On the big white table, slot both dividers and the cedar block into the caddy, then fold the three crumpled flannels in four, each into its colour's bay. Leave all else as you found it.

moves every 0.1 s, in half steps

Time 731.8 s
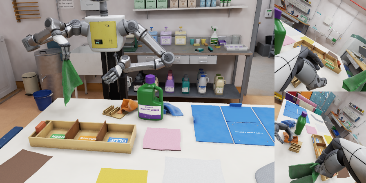C524 R389592608500600500567500426001t516537635i522554636m507553636r489551632e305579672 L444635621415543469465500594032t515473634i525425635m506425636r489425631e561621683

Rt503525491
Rt503525491
Rt503525491
Rt503525491
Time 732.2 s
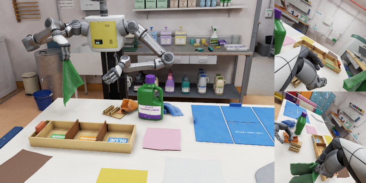C524 R389592608500600500567500426001t516537635i522554636m507553636r489551632e305579672 L444635621415543469465500594032t515473634i525425635m506425636r489425631e561621683

Rt503525491
Rt503525491
Rt503525491
Rt503525491
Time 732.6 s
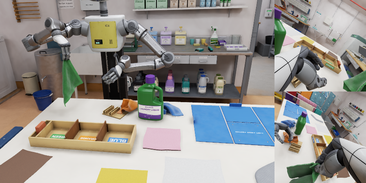C524 R389592608500600500567500426001t516537635i522554636m507553636r489551632e305579672 L444635621415543469465500594032t515473634i525425635m506425636r489425631e561621683

Rt503525491
Rt503525491
Rt503525491
Rt503525491
